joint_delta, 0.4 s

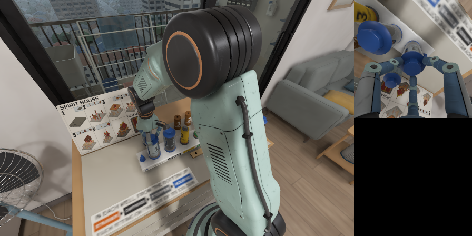R joints -1 18 112 0 45 -87, 441 5 201, 0 0 -100, 4 100 0, 50, tips 0 -33 147, 28 16 147, -28 17 147. Torso joints 305. Base. Camera 35 161 749, 56 -43 -71, -61 -79 0

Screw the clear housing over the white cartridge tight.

R500500500500500500497t500503500i498499500m503498500 B500500500
